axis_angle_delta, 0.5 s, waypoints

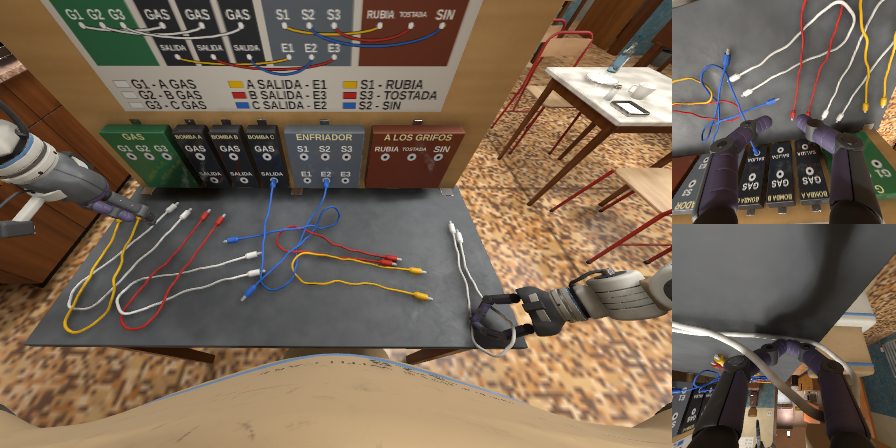R 212 -326 20, 0 64 -76, -100 0 0, 0, tips 0 -3 145, 0 7 146. L 339 362 244, 20 -4 -98, 17 99 0, 27, tips 0 22 146, 0 -22 147. Base. Head 0 54. Camera 91 -1 569, 59 0 -81, 0 -100 0

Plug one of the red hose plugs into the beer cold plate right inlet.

right position: 1.4 2.9 0.7; rotation: -0.83 -0.07 0.56 14.3; gripper: 4.7; thumb: 0.0 -2.8 0.2; index: 0.0 2.6 0.1
left position: 0.0 0.0 0.0; gripper: 2.7; thumb: 0.0 0.1 0.0; index: 0.0 0.0 -0.1
base: 0.0 0.0 0.0
head: -0.1 -0.1
